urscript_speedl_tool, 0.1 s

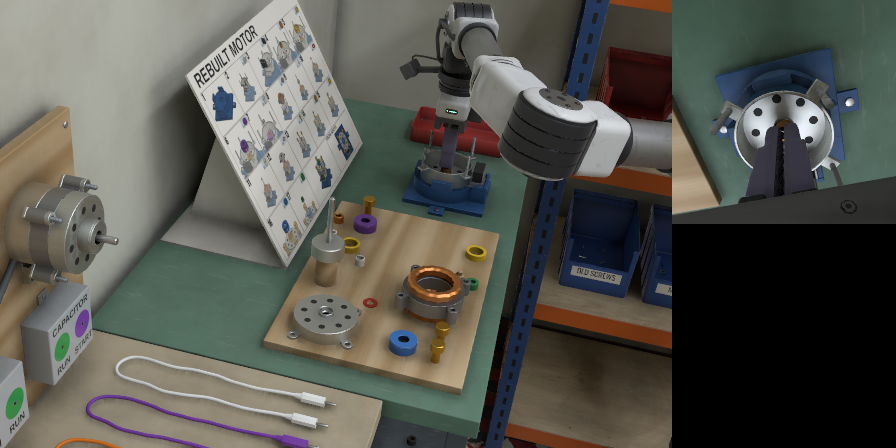R 234 674 1315, 0 100 0, 26 0 96, 3. Camera 737, 4 53 85, 100 -8 0

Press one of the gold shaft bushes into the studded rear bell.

speedl(in_tool([0.000, 0.000, 0.030, 0.00, 0.00, 0.00]), a=5)
rq_move(239)
